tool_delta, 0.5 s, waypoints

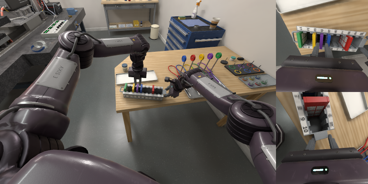R 203 584 521, -31 87 38, 24 -32 92, 43. L -1 515 541, 1 100 0, 99 -1 -11, 19. Camera 640, 0 74 67, 100 0 0

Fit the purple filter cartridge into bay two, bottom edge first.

R499500500500500500495 L501498535501500499500
